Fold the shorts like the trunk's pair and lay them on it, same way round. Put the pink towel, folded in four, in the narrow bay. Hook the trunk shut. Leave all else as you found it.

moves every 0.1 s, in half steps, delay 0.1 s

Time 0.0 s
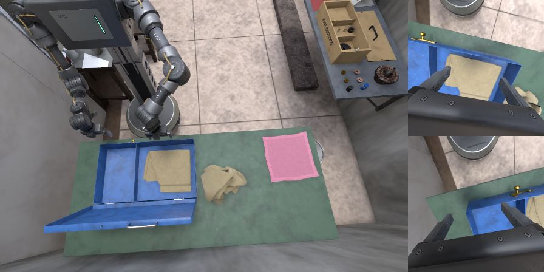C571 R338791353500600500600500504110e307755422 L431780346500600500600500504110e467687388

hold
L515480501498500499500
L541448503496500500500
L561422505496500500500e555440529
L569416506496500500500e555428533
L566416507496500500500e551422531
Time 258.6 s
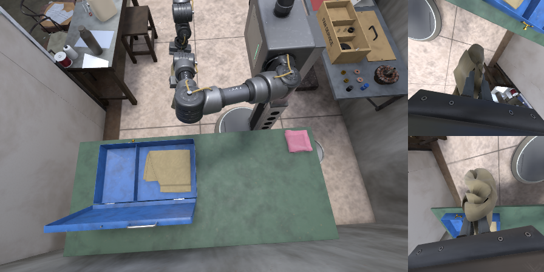C571 R455742440474594479596528506010e469654510 L457742400471594517405474483009e482656332

B548500496
B551500496
B556500497
B560499497
B562499497
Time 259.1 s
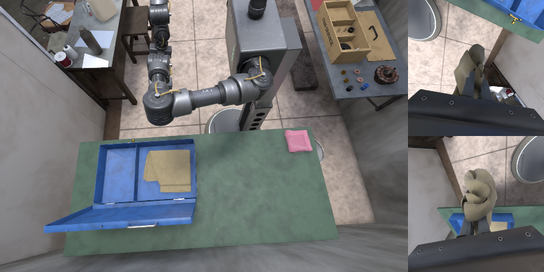C571 R428742438474594479596528506010e443654509 L431742398471594517405474483009e456656330

B564499498
B567499499
B567499500
B568500501
B568500501
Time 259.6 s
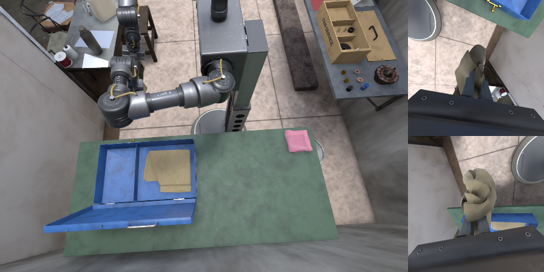C571 R388742436474594479596528505010e400654506 L391742397471594517405474483009e412656327

B567499500
B566499500
B565500502
B561500502
B559500501
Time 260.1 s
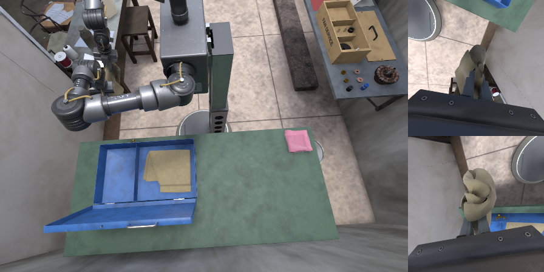C571 R355742434474594479596528506010e371654504 L358742395471594517405474483009e383656325

B555500500
B552500500
B547500500
R502498501 B541500500
B537500500
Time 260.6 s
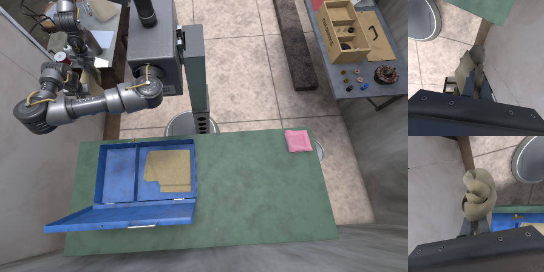C571 R323742432474594479596528506010e337654502 L326743392472594517405474483009e349656323

B531500500
B525500500
B518500500
B512500500
hold
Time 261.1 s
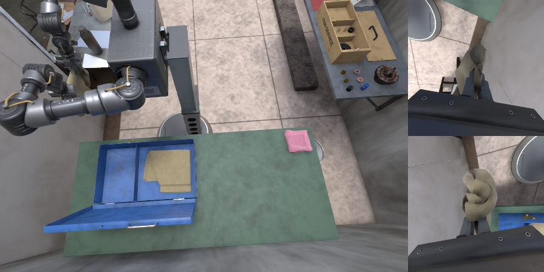C571 R310742431474594479596528506010e326654501 L312743391472594517405474483009e338656322

B501500503
B500500508
B501500515
B501500522
R497500496500500500500 L498500495 B501500529
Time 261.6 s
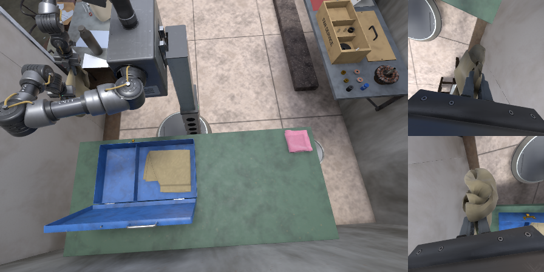C571 R309742428474594479596528508010e322654499 L312742389471594517405474481009e338656320

L500500496 B502500534
B502500540
R503498499 B502500546
L503498499 B502500551
B502500556
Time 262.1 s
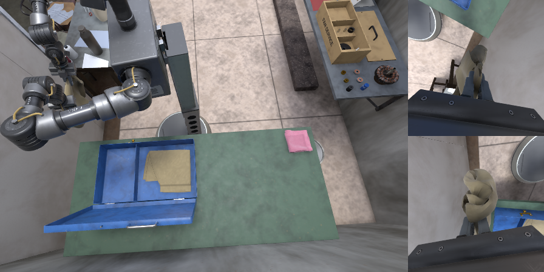C571 R308742410478594475594528521010e312654482 L317742371469594512409474468009e352656307

B502500561
R501500498 B503500565
B503500569
R503498499500498500500 L503498499 B503500574
R503498499 L504498497500498500500 B503500576
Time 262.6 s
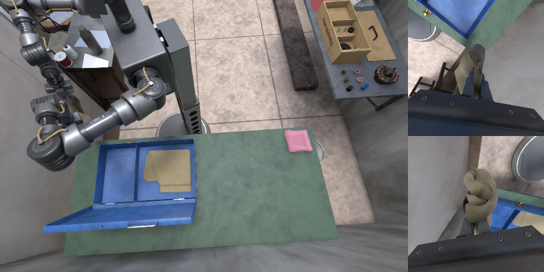C571 R313742375485594470585528545010e297654442 L332742341467594504420474446009e387656287

B504500579
B504500581
B504500583
B504500584
B504500584
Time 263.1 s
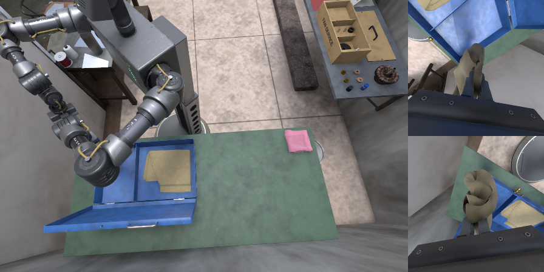C571 R329742343494594467569528567010e295654407 L356742314467594495438474426009e420656278

B503500583
B503500584
B504500583
B504500581
B503500578
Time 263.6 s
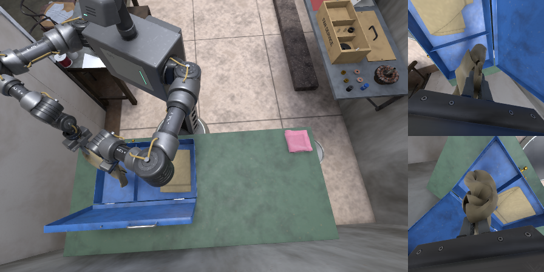C571 R357742312505594467545528585009e304654362 L392742294471594484465474410009e463656279

B503500576
B503500572
B503500569
B503500565
L499498502 B503500560
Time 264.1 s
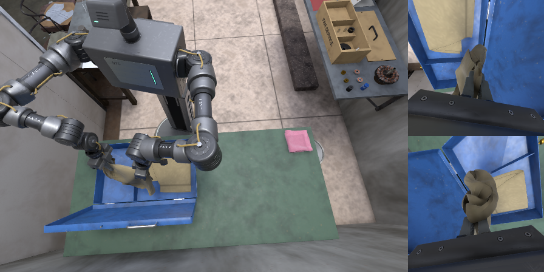C571 R388742293514594470519528594009e324654327 L427742286476594477492474404009e500656292

B503500555
R497498501 L497498501 B503500550
B502500544
B502500538
B501500531
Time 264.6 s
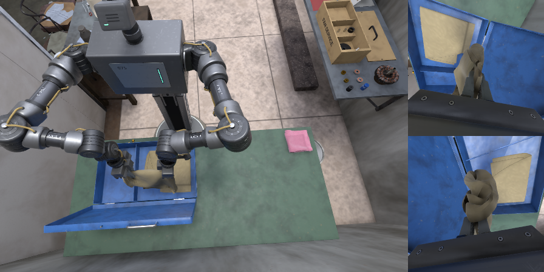C571 R414742285519594473500528596009e344654305 L453742286481594473511474404009e523656307

B501500525
R496500503 L497500501 B501500519
B501500512
R496500500
L497498501
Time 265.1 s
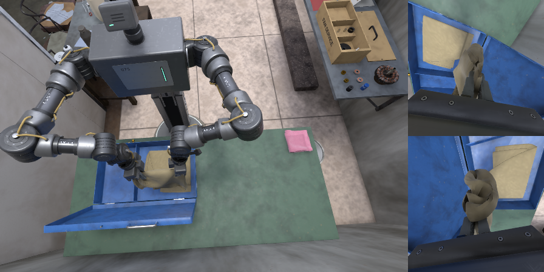C571 R425742284522594475491528596009e354654297 L465742288484594471520474405009e532656315

R497498501
hold
hold
hold
hold
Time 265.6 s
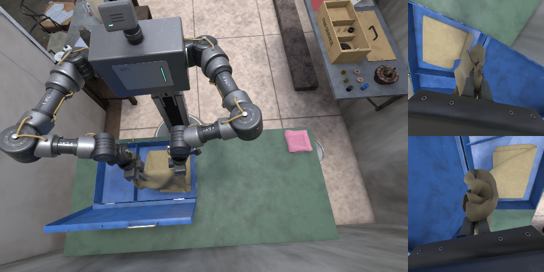C571 R425742284522594475491528596009e353654297 L464742288484594471520474405009e532656315

hold
hold
hold
hold
hold
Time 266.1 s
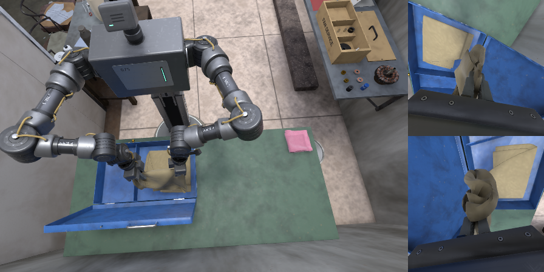C571 R425742284522594475491528596009e353654297 L464742288484594471520474405009e532656315

hold
hold
hold
R493528501500502500500 L495528497500502500500
R488556501500504500500 L489556492500506500500
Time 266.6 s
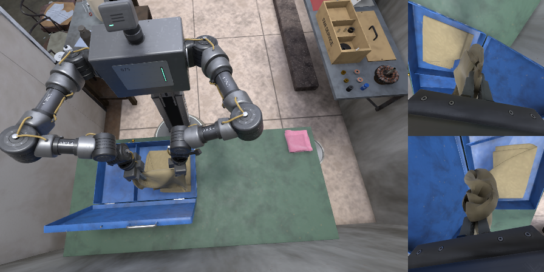C571 R425742284522594475491528596009e353655297 L464743288484594471520474405009e532658314

R485574499500506500500 L485574490500506500500
R486574497500508500500 L485572485499506502500
R486574497500508500500 L486572488499506502500
R487572500497506501500e499552497 L487572491499508502500e489554494
R486570502497506501500e498550499 L487570491497508501500e487552495
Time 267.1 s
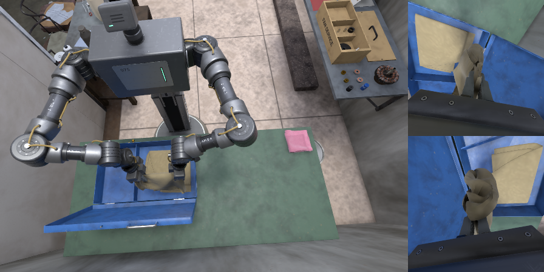C571 R421759283520594474497527596009e353667296 L461759285482594472515475404009e529670312

R486570502498506499500e497552501 L487570491497506501500e485554499
R490566497500504500500 L490564493e489548499
R496558495 L497558494500502500500
R499556497 L500554496
R501554503 L502554501
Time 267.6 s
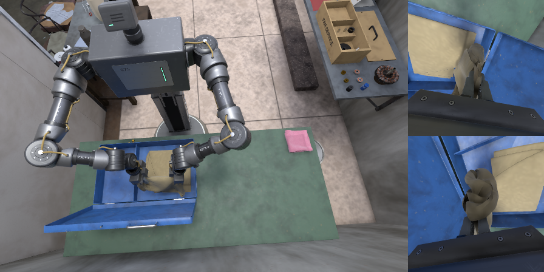C571 R419776283519594472501528596009e353679296 L458776283481594472510474404009e526682312

R501556519 L501556519
R499558536 L499560536
R498560546 L498560546
R497556546e504546509 L497556546e497544510
R498536530e503528506 L500538531e499526506
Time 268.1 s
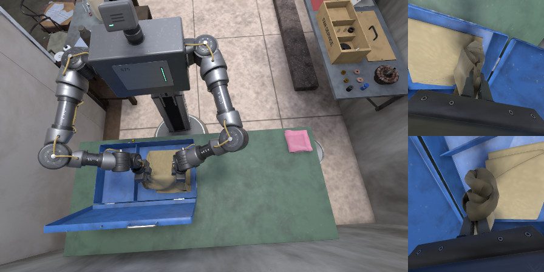C571 R419791288519594472501528596009e353692297 L458791288481594473510474404009e525694314

R500514513e504510502 L500514513
hold
hold
hold
hold
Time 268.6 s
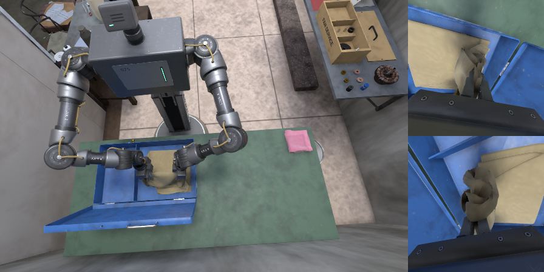C571 R419796292519594472501528596009e354696298 L458795292481594473510474404009e525697314

hold
R501500498
hold
hold
hold
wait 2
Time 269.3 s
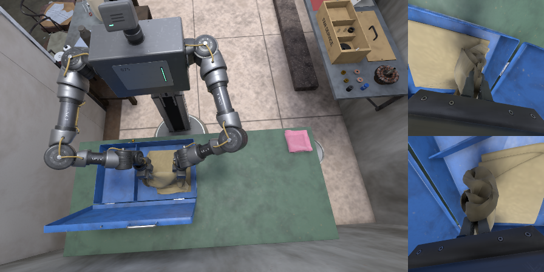C571 R419796292519594472501528596009e354696298 L458795292481594473510474404009e525697314

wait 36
R502508514 L502510514
R501518528 L501520528
R501524537 L501524537
R502524535 L503524538
R501524537 L502524535
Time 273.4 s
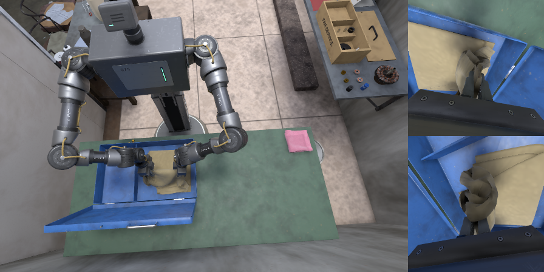C571 R419800298519594472501528596009e355700299 L458800298481594472510474404009e526701316

R501524537 L502524535
R501524537 L499524536
R500524534e508522506 L499524536e500522509
R499524536e507522508 L499526536e498522508
R500526534e506524510 L500526534e501522507
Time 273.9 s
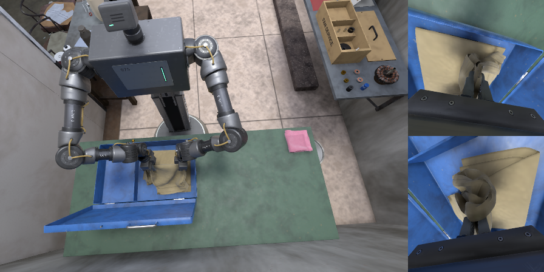C571 R419805306519594472501528596009e356706301 L459805306481594472510474404009e527706318

R500530531e503528511 L500528531
R499532529503500499500e502528513 L499532529502500501500
R500534525e501528512 L500534527
R498536526 L500536525502500501500
R498534526 L500534525
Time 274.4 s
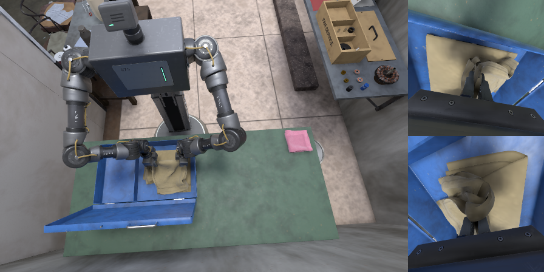C571 R419813313519594473501527596009e357713304 L458813313480594473510475404009e526713321

R500534525503498499500e492536520 L499534524503500499500
R500534522504498500500e484540526 L500534522504500500500
R499534520504498500500 L499534520504500500500
R497534519504498500500 L500534518504500500500
R501532516504498500500 L500532518504502500500
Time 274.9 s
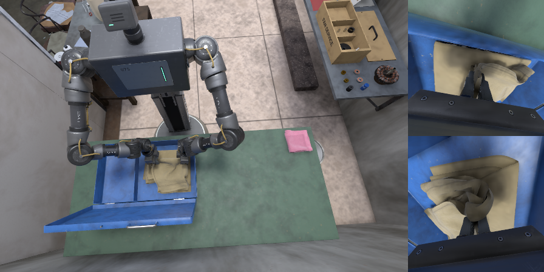C571 R419822319519595476500525597009e355721309 L458822319481595476510477403009e525719324

R500520509504500500500 L501522512504502500500
hold
R499504502
hold
hold
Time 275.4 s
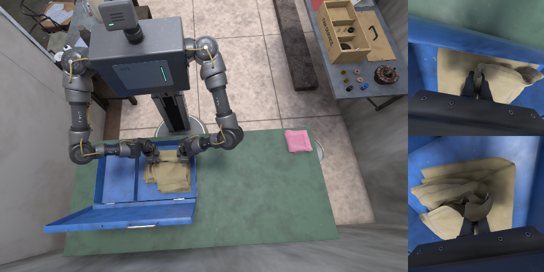C571 R419825320519595477500523597010e355724310 L458825321480595478509479403010e525722325

hold
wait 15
R500500504503498499500 L503502508
R500496509504498500500 L504498518
R500494513506498501500 L503496524504500497500
R500494513504498500500 L503496524e496496495
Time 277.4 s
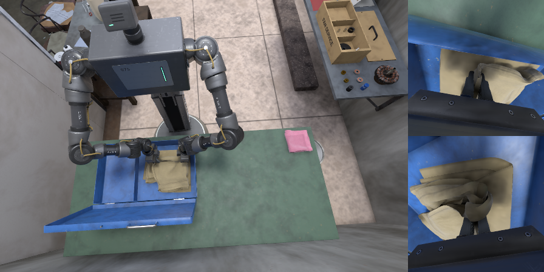C571 R419825321520596479500522598009e355724310 L458824323480595478509479403010e525722326

L502496517
R501498503503500499500
hold
hold
hold
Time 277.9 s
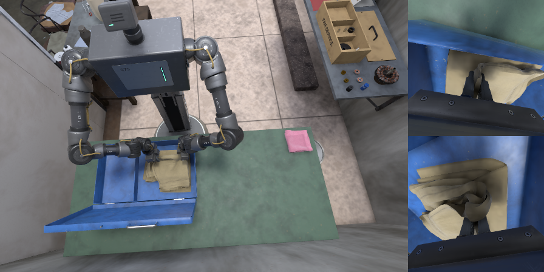C571 R419824323520596481499520598009e355724310 L458824325481596479508480402009e525722325

hold
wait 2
R499500511506500501540 L501500512507502499540
R499498520511498501540 L501500521513502500540
R498496526515496501540 L500498525515502501540
R498496526515496501540 L500496525515502501540
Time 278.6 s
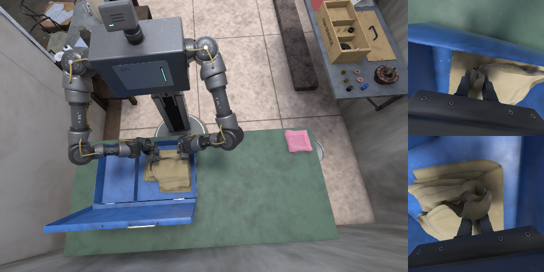C571 R419823326520597487498514599031e355723310 L459824328480597486507487401039e525721325

R500496525515498501540 L498494526516504499536
R499494524513498500530 L497492523514504498500
R501486516510498498500 L498486517509502500500
R498478508504498500500e501482489 L500478509
R500472504 L500474504
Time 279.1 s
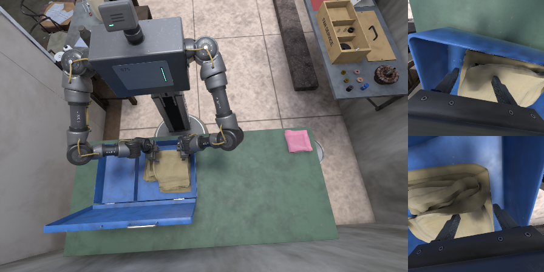C571 R419821331520598496496504600075e354722310 L458821333480598495505496400075e525720324

R502472505 L501472503
R500472504 L500472504
R501470503 L500470504
R500454500 L498454499
R500438500 L500436496e500452475
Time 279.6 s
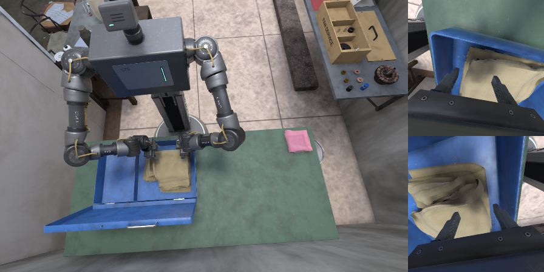C571 R419814331520598497496504600075e355718307 L458814334480598495505496400075e526716322

R501426498 L500426496
R500430500e512446472 L500432496
R500454500 L499456497
L500482500
hold
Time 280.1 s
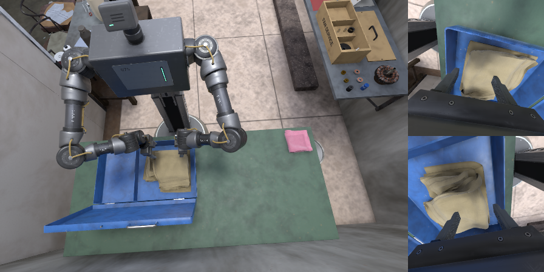C571 R419799331520598496496504600075e357707302 L458799333480598495505496400075e526705317

hold
hold
hold
R497502501499488502474 L499504497500500500460
R497504501498474504500 L499506493500500500460
R496506500495466504500 L498506490500500500460
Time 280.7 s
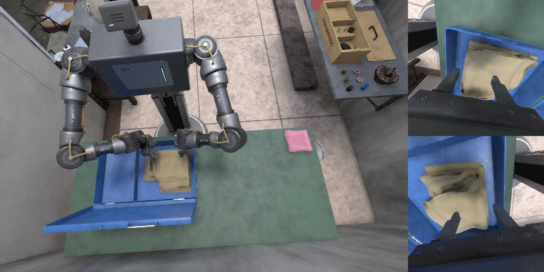C571 R418800331519598498488505599067e357707301 L458800332480598495505496400058e526705317

R496506500495466504500 L498506490500500500460
R496504500495466504500 L497506492500500500473
R496504500496468503500 L497508492
R496504500495468504500 L497508492
R494506499497468505500 L497506492
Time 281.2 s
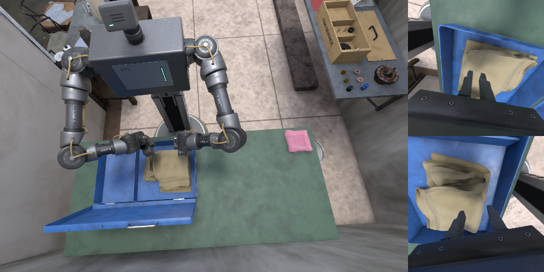C571 R417801331516599499460507591049e359706301 L458802330480598495505496400016e525706317

R496506500497466505500e516490495 L497506492
R496506500497466505500 L498508490
R496504500495466504500 L498508490
R496504500495468504500 L497506492
R496504500496468503500 L497506492
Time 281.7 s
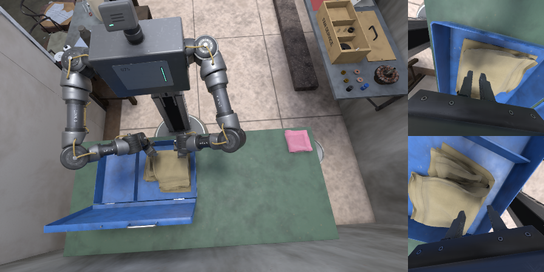C571 R416802331512599500437508577049e362705300 L457803328480598495505496400016e525707317

R496506500498466504500 L497508492
R496506500497466505500 L497510492
R496508500497466505500 L497514492501500503500
R496508500498466504500 L497516492
R496508500498464504500e517494498 L497516492
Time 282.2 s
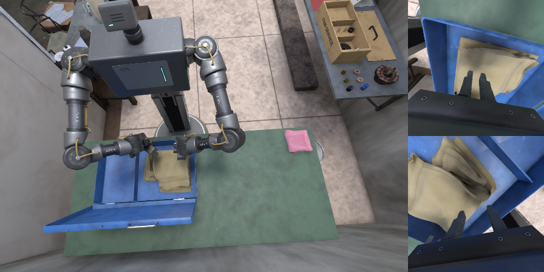C571 R415804331508600501417506555049e365704300 L457806326479598496505497400016e525708318

R496508500497466505500e522492496 L496516491499500502500
R496508500497466505500 L496516491498500504500
R495508502498466504500e507508504 L497516492
R497508501498464504500e499518506 L497516492501500503500
R497508501498466504500e502516505 L495516493501500503500
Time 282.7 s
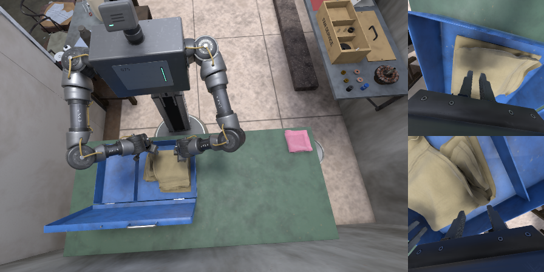C571 R414806331504600501404504528049e369703299 L456810324478597495506496400016e525711319

R496508500498466504500 L496516491
R496508500497466505500 L495516493499500502500
R496508500497468505500 L497516494499500502500
R498504499498478504500 L497510496
L499504497499500502500
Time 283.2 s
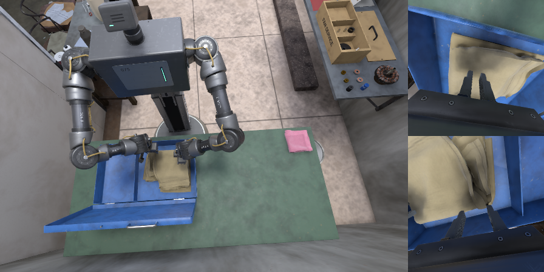C571 R413808331500600500400500499049e371705300 L454814322476597495506496400016e525714320

hold
hold
hold
R501516498500500500506e486522509 L500514500
R503534495e477544518 L497528501
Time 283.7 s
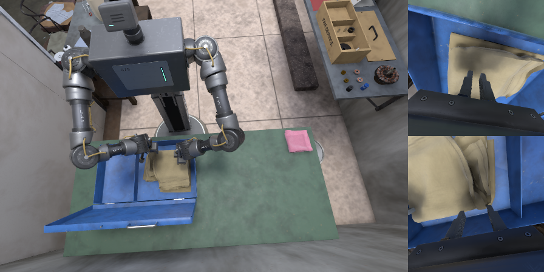C571 R413808331500600500400500497049e372705300 L454814321475597495506496400016e525714321

R501546494e481546519 L493536501
R497544492e491532513 L491534500
R499544493 L494534499
R502540492 L495534502
R503526495 L497522501
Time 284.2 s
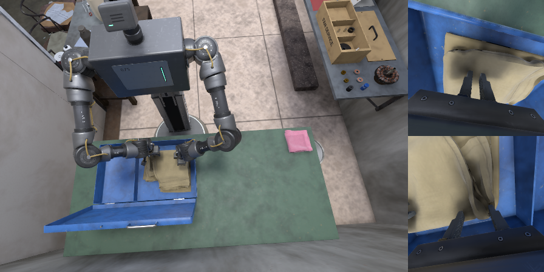C571 R413819329500600500400500497055e369714304 L453823321475597495506496400016e522719323

R501510498
hold
hold
hold
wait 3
R498500499500500500490
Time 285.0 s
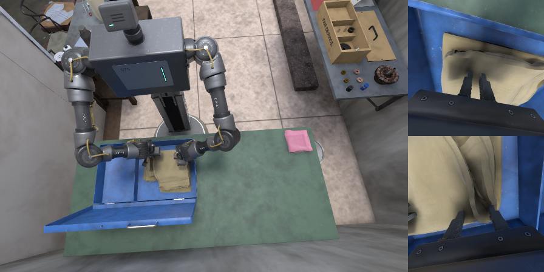C571 R413821329500600500400500497055e369716305 L453825321475597495506496400016e521721324

R498500499500500500490
R498500499500500500490 L502504501
R497500501500500500490
R497500501500500500490
R497500501500500500490
